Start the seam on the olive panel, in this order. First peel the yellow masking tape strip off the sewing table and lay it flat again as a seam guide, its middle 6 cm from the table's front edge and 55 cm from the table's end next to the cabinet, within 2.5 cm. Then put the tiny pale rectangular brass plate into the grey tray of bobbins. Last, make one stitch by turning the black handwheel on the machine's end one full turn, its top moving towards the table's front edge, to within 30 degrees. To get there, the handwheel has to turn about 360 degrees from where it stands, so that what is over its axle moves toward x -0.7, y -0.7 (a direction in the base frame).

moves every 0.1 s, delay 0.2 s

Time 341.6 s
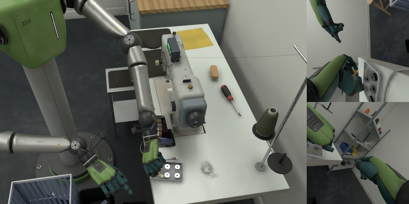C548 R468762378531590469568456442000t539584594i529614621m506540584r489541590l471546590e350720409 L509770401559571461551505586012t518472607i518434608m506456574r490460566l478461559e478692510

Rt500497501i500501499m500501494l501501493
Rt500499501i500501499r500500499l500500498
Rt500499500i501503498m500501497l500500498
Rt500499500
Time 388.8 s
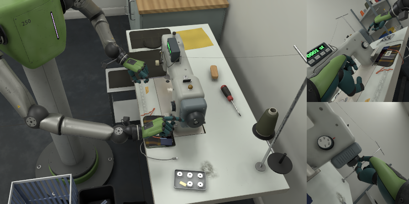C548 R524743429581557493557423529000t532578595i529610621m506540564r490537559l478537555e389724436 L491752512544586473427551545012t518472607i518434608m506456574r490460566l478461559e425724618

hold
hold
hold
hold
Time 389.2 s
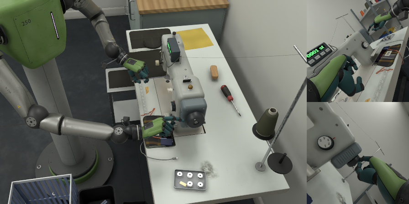C548 R524743429581557493557423529000t532578595i529610621m506540564r490537559l478537555e389724436 L491752512544586473427551545012t518472607i518434608m506456574r490460566l478461559e425724618

R501491501501499504500
R501482502502499508500
R501479502502500510500
R504484503502500510500
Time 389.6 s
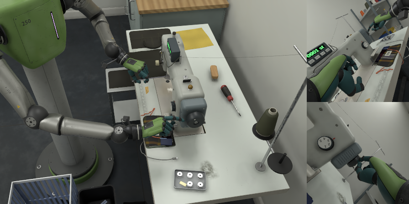C548 R524742430580559494558424529000t532578595i529610621m506540564r490537559l478537555e389723433 L491752512544586473427551545012t518472607i518434608m506456574r490460566l478461559e425724618

R508485502502500510500
R510485502502500511500e526431477
R513487502502500513500e532428492
R519488502502500515500e539430510
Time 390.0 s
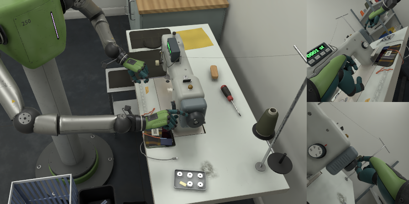C548 R526734431571570496569432527000t532578595i529610621m506540564r490537559l478537555e394700414 L491752512544586473427551545012t518472607i518434608m506456574r490460566l478461559e425724618

R522490503502501517500
R520494502501501517500
R513498502501501516500
R505503502501501515500
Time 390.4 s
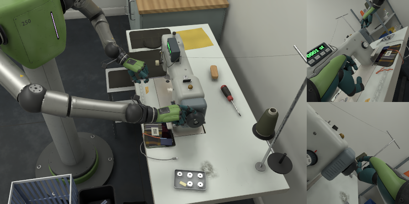C548 R533729432555584498582447524000t532578595i529610621m506540564r490537559l478537555e409672417 L491752512544586473427551545012t518472607i518434608m506456574r490460566l478461559e425724618

R499506501501501514500e512494518
R495507500500501512500e507499512
R491511498500500503500e496502494
R489515498499499491500i500496502e484510476
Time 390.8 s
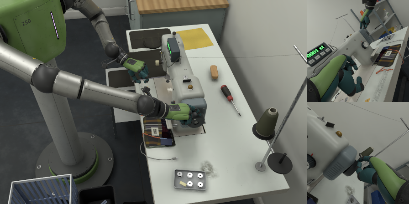C548 R535729433537593499591464522000t532578595i529610621m506540564r490537559l478537555e417665428 L491752512544586473427551545012t518472607i518434608m506456574r490460566l478461559e425724618

R487517498498498485500i500491504e478521470
R487517500498498483500
R490516500498499484500
R493515500498499487500i501485507
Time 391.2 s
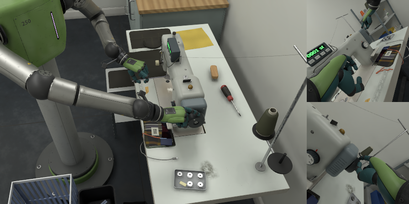C548 R532733431544590499588458522000t532578595i529621616m506540564r490537559l478537555e412668420 L491752512544586473427551545012t518472607i518434608m506456574r490460566l478461559e425724618

R495515502498498489500i501484507
R495515498497499490500i501483507e481548504
R495516497497500492500i503485506e490524503
R497515499497499493500i503484506e498508503
